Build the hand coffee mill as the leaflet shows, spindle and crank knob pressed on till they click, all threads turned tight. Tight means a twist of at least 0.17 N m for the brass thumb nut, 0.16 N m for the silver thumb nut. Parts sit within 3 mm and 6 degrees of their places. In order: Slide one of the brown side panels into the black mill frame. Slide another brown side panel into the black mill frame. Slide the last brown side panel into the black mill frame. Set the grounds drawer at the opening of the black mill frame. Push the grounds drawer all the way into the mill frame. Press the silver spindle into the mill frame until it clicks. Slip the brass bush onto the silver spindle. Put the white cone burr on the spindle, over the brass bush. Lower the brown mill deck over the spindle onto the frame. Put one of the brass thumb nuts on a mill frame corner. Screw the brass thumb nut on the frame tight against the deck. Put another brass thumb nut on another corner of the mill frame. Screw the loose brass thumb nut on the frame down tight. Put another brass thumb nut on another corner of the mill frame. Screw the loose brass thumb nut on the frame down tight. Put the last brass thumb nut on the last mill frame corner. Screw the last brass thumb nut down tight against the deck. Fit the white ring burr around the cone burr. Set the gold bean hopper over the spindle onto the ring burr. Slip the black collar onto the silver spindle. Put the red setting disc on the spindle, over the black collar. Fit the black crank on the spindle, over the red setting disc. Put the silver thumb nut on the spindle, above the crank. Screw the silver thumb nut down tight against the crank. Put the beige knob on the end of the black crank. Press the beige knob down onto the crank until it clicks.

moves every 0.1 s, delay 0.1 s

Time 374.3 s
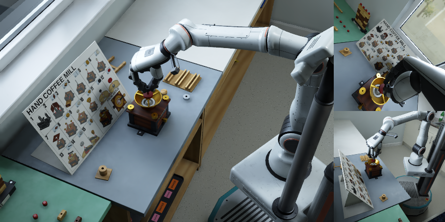C548 R485799549502600508401501515010t521549677i533577678m508583678r486561580l469560572e612720505

R502503500
R501505500
R501505500
R501505500
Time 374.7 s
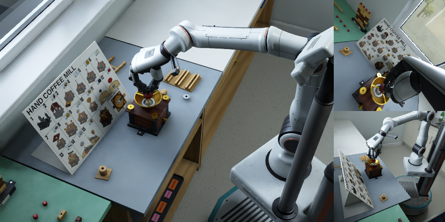C548 R485801549502600508401501515010t521549677i533577678m508583678r486561580l469560572e611720505

R501504500
R501504500
R502504500
R502504500
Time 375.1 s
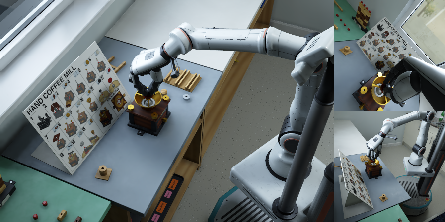C548 R485803549502600508401501515010t521549677i533577678m508583678r486561580l469560572e611720505

R501502500
hold
hold
hold
Rt500510497i499496498m500494497
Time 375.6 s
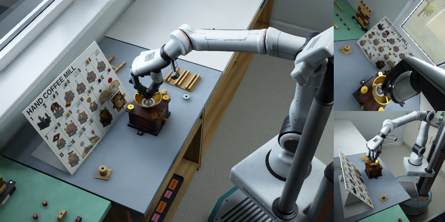C548 R485804549502600508401501515010t521549677i533577678m508583678r486561580l469560572e611720505

Rt500502500i500499500m500499500
R501500500t500499500i500501500m500501500
Rt500499500i500502500m500501500
Rt500499500i500503500m500502500
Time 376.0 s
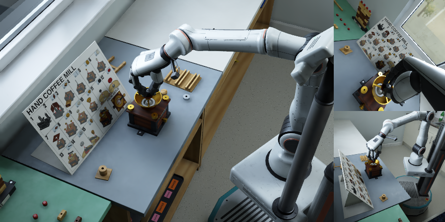C548 R485804549502600508401501515013t521547677i533578678m508585678r486561580l469560572e611720505

Rt501498499i500503500m500502499
Rt501493499i500512500m500507499r500499502l501498503
Rt500495500i500515501m501508500r500499505l500498505
Rt500498500m501504500r500498505l501497508
